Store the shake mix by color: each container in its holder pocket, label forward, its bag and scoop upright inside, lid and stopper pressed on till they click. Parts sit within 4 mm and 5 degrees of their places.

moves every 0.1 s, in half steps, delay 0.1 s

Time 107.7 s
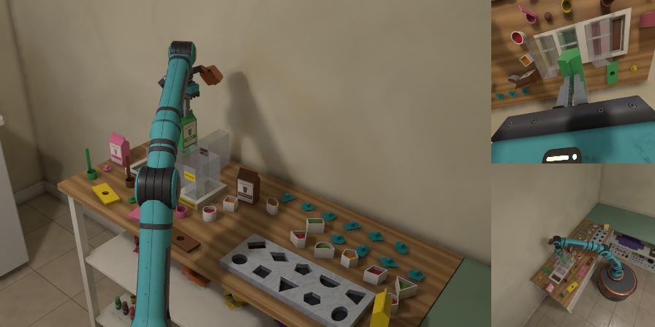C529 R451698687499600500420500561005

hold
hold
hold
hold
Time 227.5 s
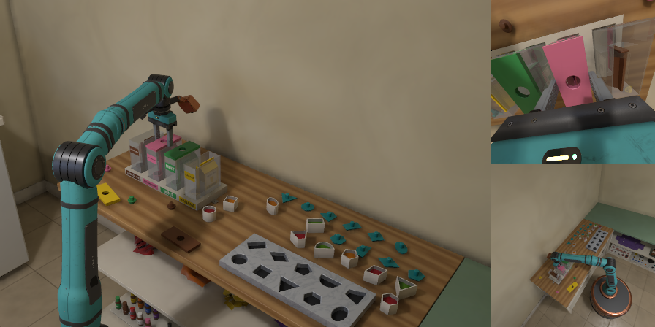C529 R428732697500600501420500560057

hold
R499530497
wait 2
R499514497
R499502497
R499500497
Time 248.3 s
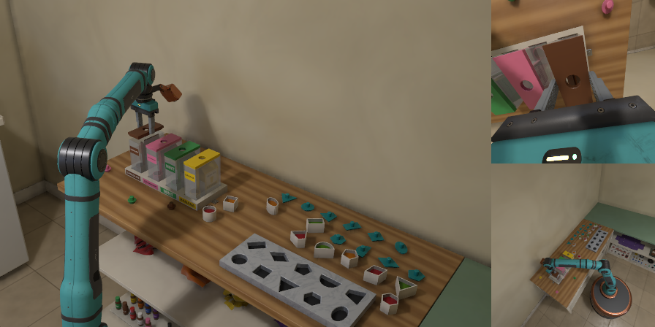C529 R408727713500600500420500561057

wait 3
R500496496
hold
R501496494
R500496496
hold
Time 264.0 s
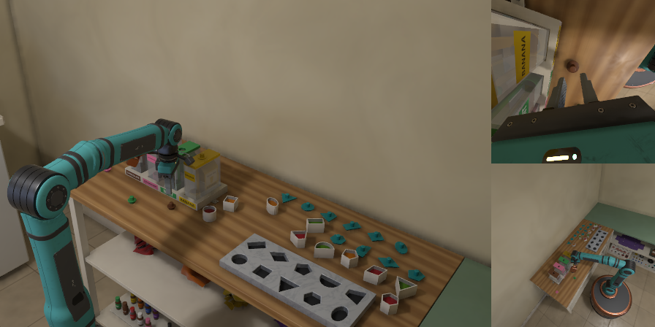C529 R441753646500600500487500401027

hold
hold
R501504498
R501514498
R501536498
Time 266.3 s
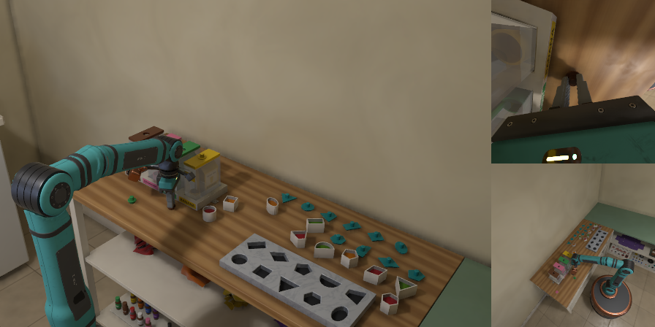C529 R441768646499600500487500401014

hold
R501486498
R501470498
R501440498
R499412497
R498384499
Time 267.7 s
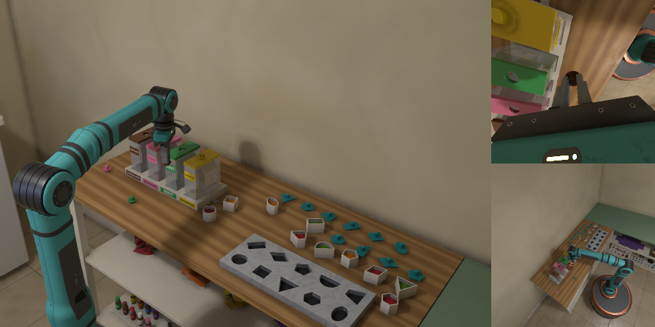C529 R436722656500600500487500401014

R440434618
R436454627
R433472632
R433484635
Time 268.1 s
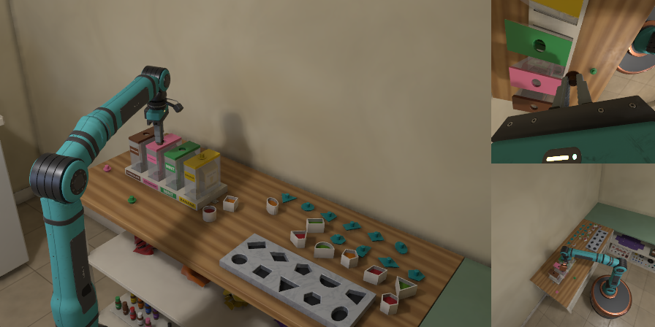C529 R427713675500600500487500401014

R433492635
R433496635
R433498632
R437506625
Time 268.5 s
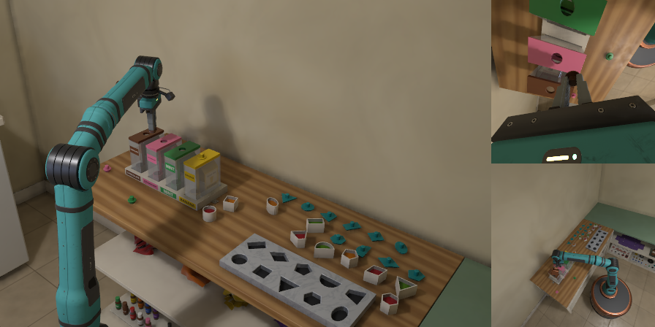C529 R417712695500600500487500401014

R443514613
R456532586
R468546560
R481552533
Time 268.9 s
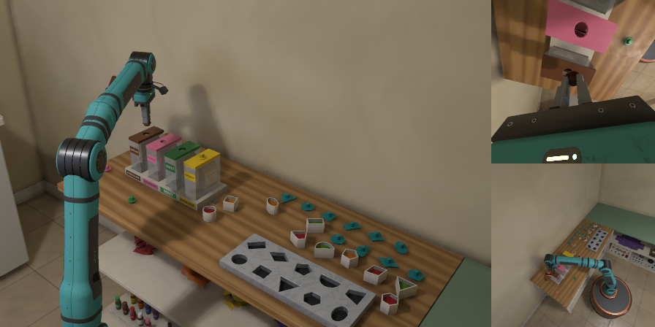C529 R410717711500600500487499401014

R489544515
R496530503
hold
hold
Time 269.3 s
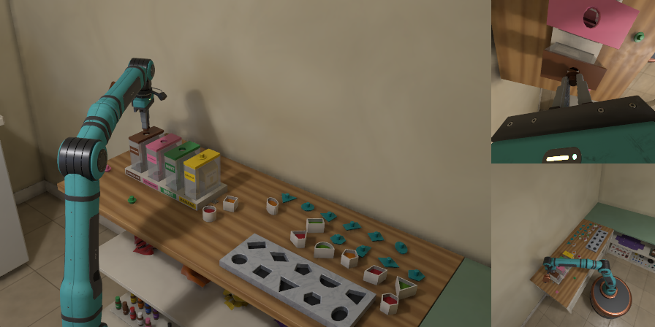C529 R408723713499600500487500401014

hold
hold
R499502497
R497508496
R497514498
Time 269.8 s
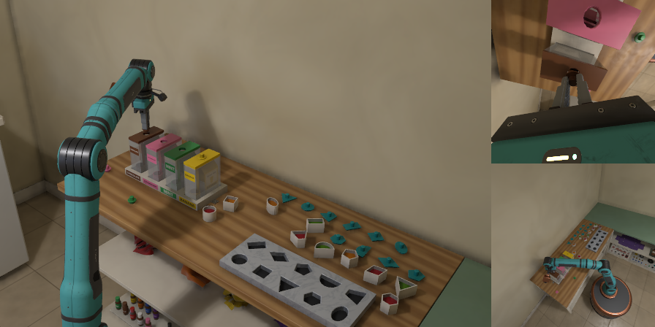C529 R408723713499600500487500401014

R497518496
R499522497
R499524497
R499526497
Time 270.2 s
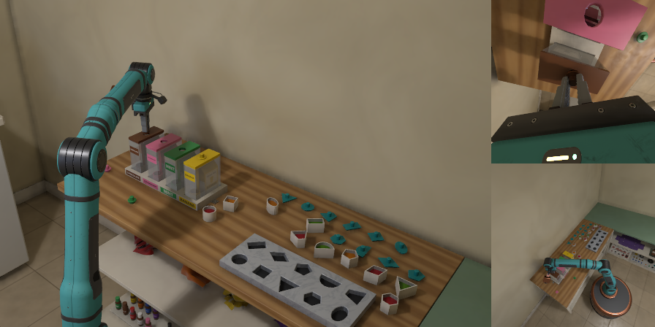C529 R408727713499600500487500401014

R499526497
R499524497
R499530497
R498534499
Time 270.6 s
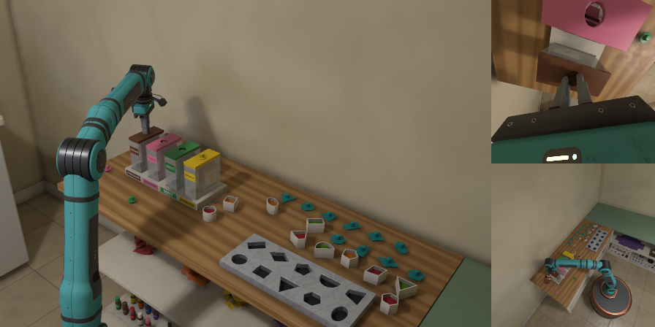C529 R408728713500600501487501401015

R499534497
hold
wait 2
R498516499
R499502497
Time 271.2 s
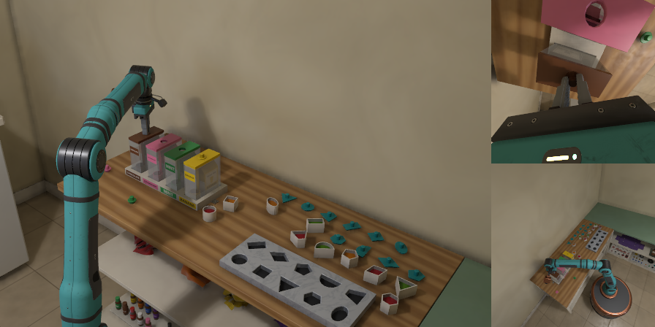C529 R408729713500600501487501401015

R499500497
R499500497500500500510
hold
hold
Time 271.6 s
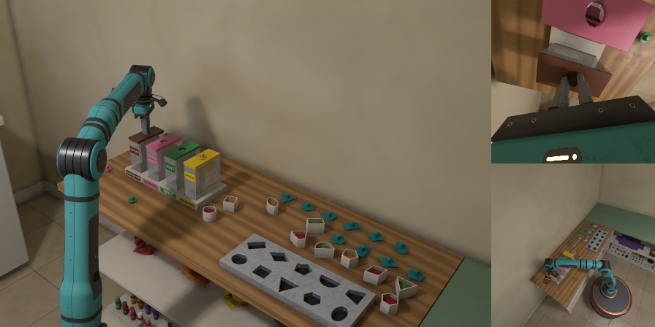C529 R408729713500600500487500401024

hold
R497498496
R499488497
R497474496
R497446496
R494420494500502500500
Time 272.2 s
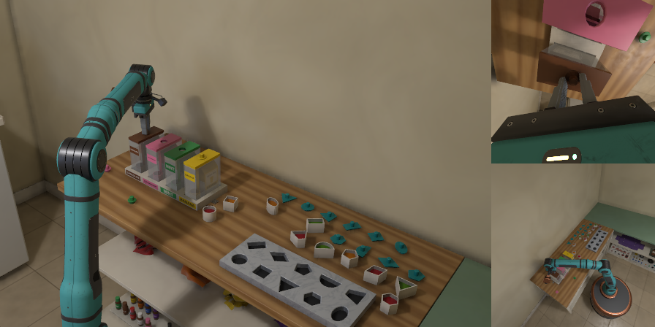C529 R408726713500600500487500401025

R487408495500508500500
R475412495500514500503
R459438495500522500500
R444470494500528500500
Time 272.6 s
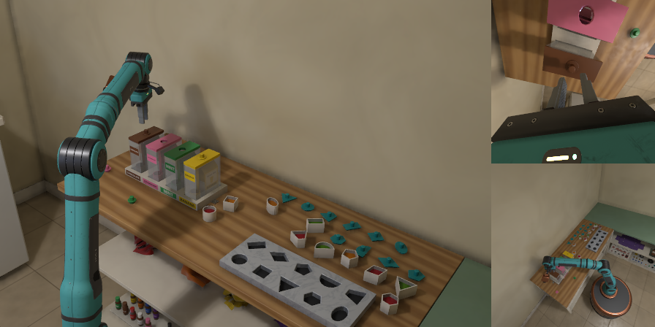C529 R406715713500600500483500401028

R429510492500536500500
R415544491500544500500
R409574490500548500500
R406594491500550500500
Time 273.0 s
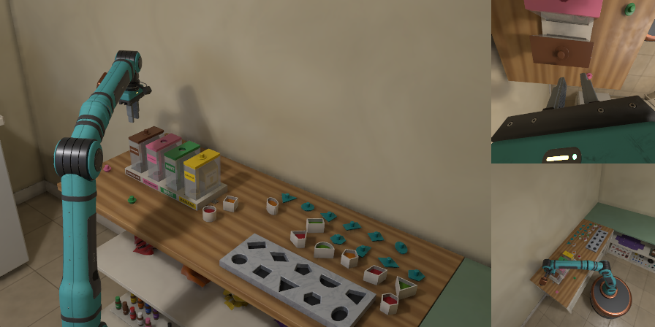C529 R394718712500600500462500408028

R407606489500548500500
R409612490500548500500
R409614490500546500500
R412612489502546501500
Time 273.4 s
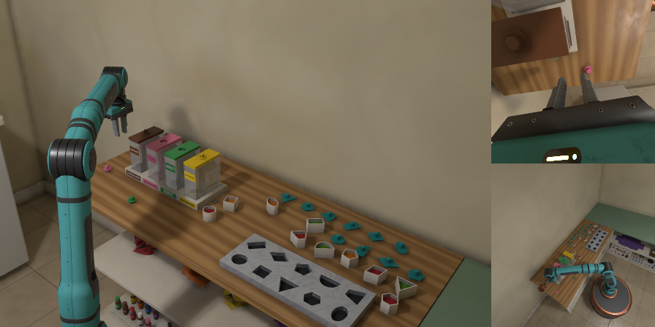C529 R380735711500600500439500420028

R418604491502542501500
R427590491502538501500
R444568494502530501500
R459548495500520500500
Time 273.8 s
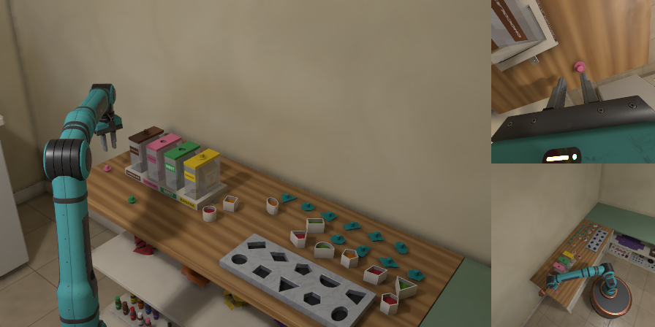C529 R369750710500600500424500435028

R477526496500512500500
R489512496
hold
hold
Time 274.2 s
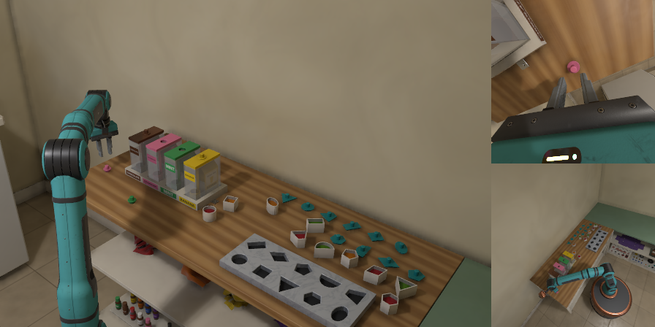C529 R366753710500600500421500439028

hold
R499504497
R499516497
R499536497
R497554496
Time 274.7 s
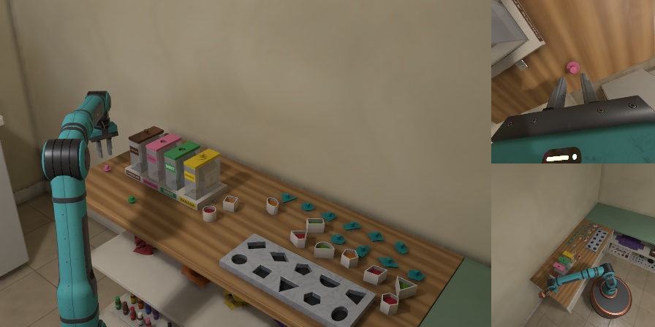C529 R366756710500600500421500439028

R497562496
R497564496
R499552497
R499538497
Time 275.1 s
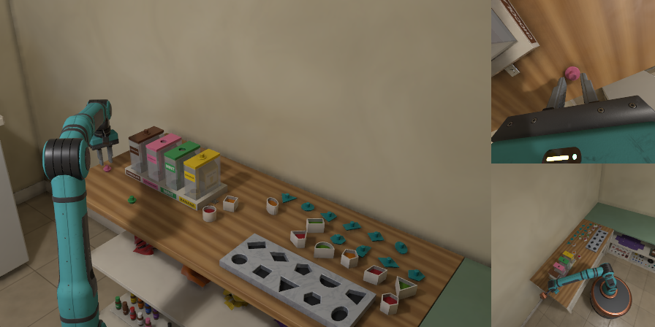C529 R365765709500600500421500439028

R499522497
hold
hold
hold
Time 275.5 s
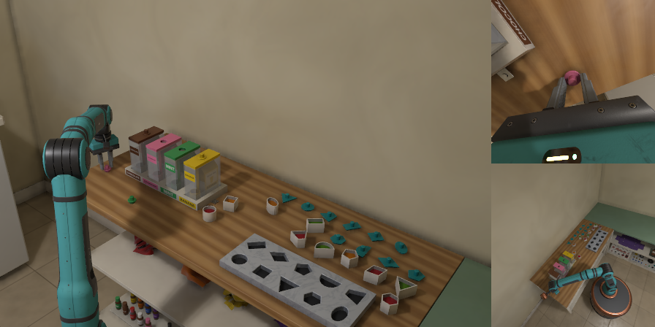C529 R365768709500600500421500439028

R499496497500500500491
hold
R501496498500500500491
hold
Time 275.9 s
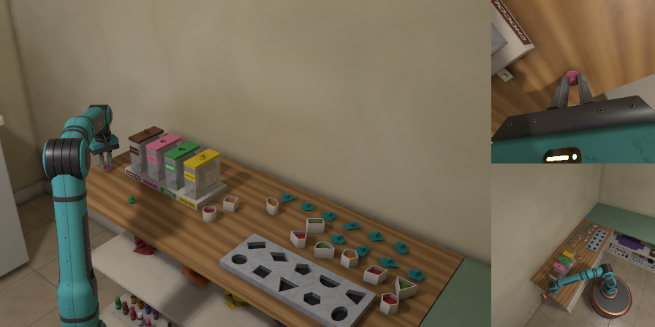C529 R365768709500600500421500439015

R501498498502500501494
hold
R499498497500500500494
R499498497500500500500
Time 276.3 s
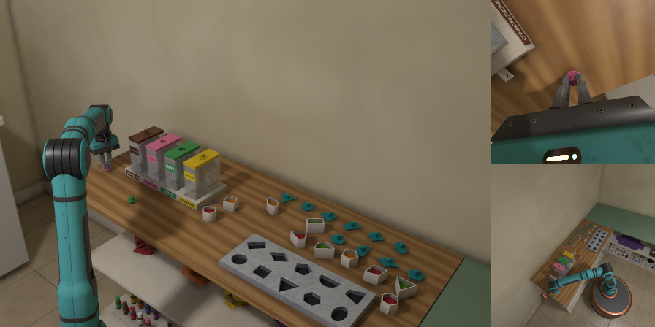C529 R366768709500600500421500439014

hold
hold
R499486497
R499470497
R499438497
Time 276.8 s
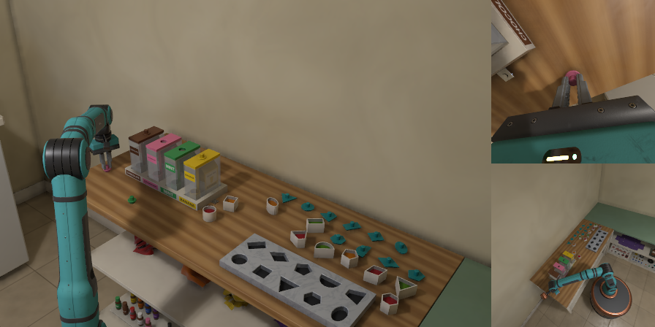C529 R366767709500600500421500439014

R499410497
R504380497
R509362496
R520352493
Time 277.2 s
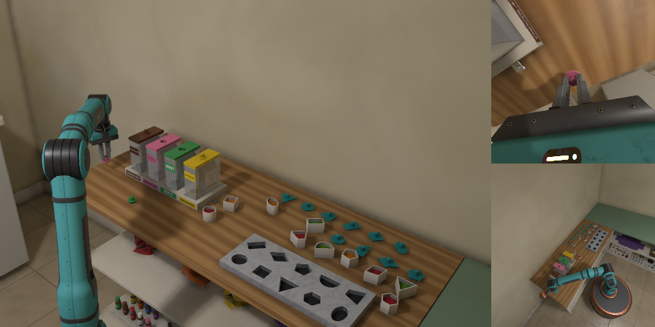C529 R366752709500600500421500439014

R531350490
R548356488
R564362483
R584376481
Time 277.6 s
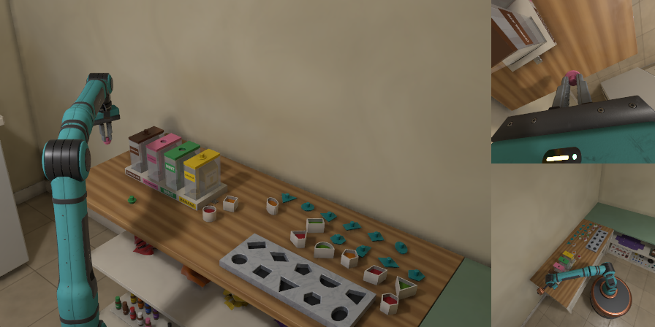C529 R372730708500600500421500439014

R602392477
R619412473
R631430471
R638448470
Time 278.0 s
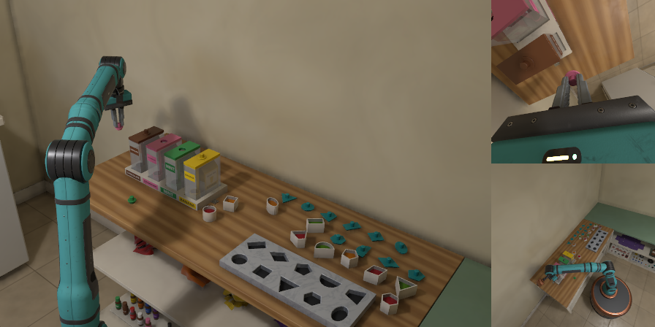C529 R389716705499600500421500439014

R644460469
R647470468
R645480467
R632498469
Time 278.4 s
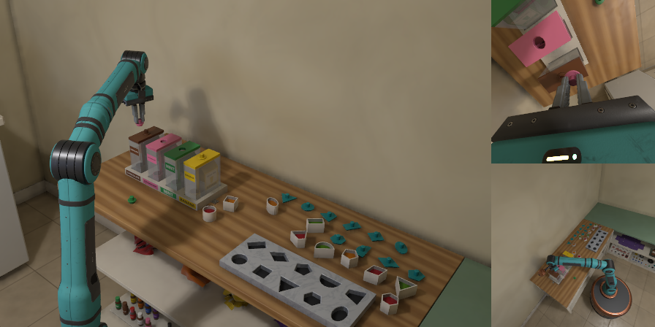C529 R411711701499600500421499439014

R616516473
R587542480
R559560485
R533562491
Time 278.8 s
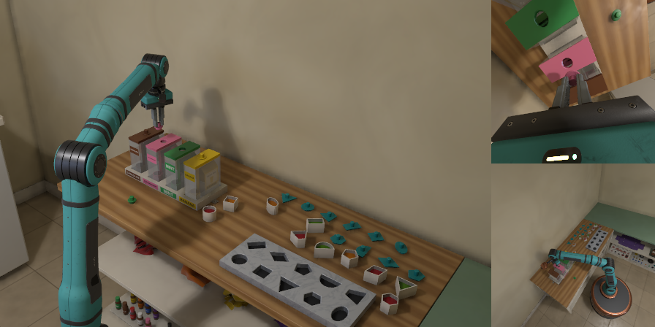C529 R426716698499600500421500439014

R516552493
R505532496
R502516497
hold
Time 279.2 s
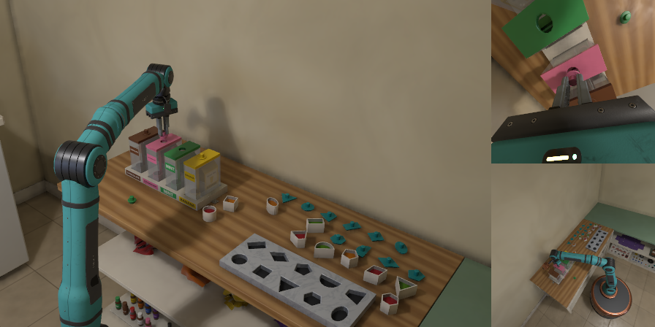C529 R428722698500600500421500439014

hold
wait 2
R497502496
R497508498
R497514498
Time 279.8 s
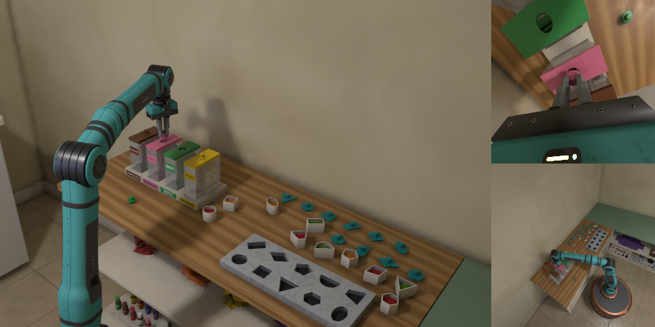C529 R428723698500600500421500439014

R499518497
R499522497
R499524497
R499526497
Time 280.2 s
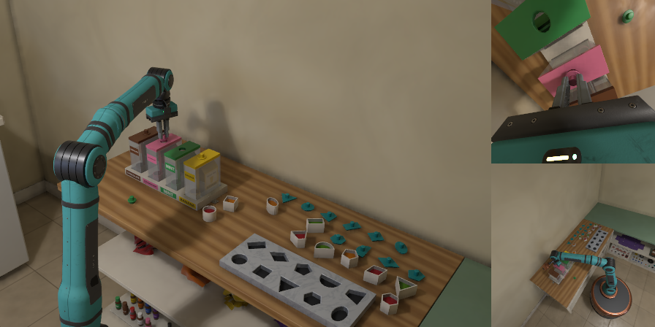C529 R428726698500600500421500439014

R499526497
R499524497
R499528497
R499532497
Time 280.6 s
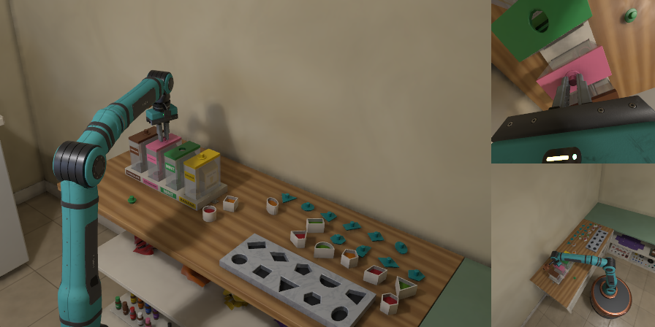C529 R428728698500600501421501439015

R499530497
R499530497
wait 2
R499516497
R499504497
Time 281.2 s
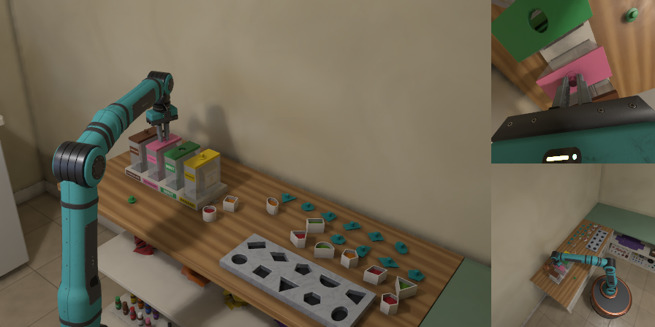C529 R428729698500600501421501439014

R499500497
R499500497498500499510
R499500497500500500500
hold
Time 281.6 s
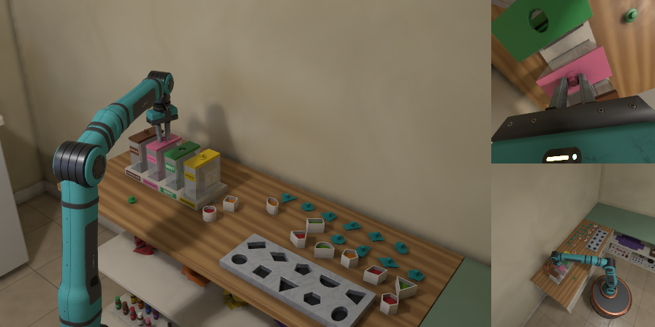C529 R428729698500600500421500439024

hold
R497498496
R497490496
R497476496
R497452494
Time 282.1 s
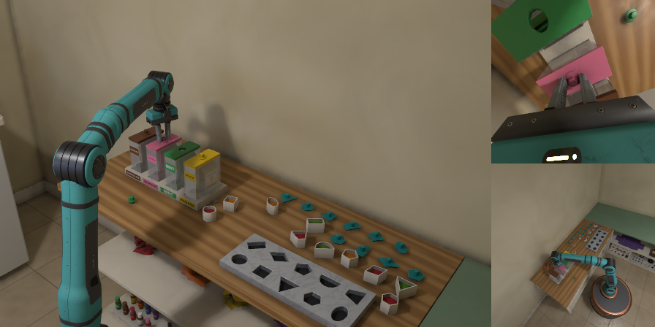C529 R428728698500600500421500439024

R495430488
R489424475
R479434460500500500503
R465458439
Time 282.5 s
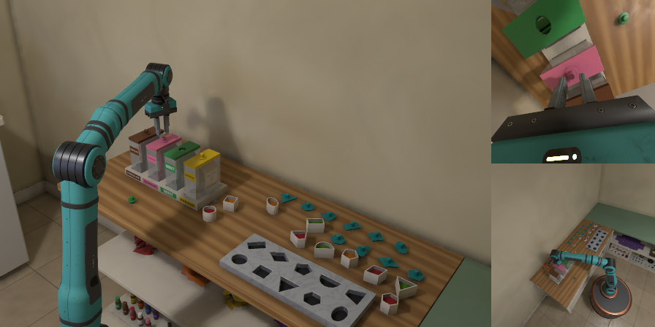C529 R427718695500600500421500439027

R454484419
R445512402
R439534392
R436554390
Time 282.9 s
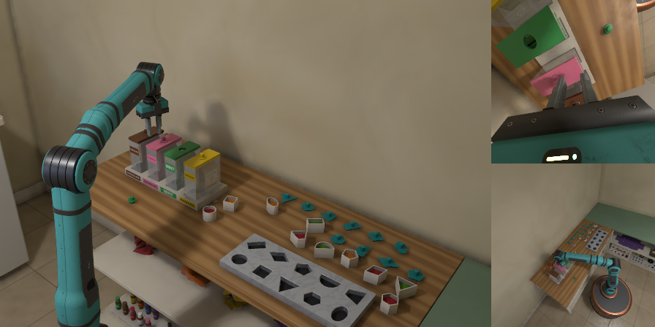C529 R419718683500600500421500439027

R436566390
R438576394
R441584398
R446594408
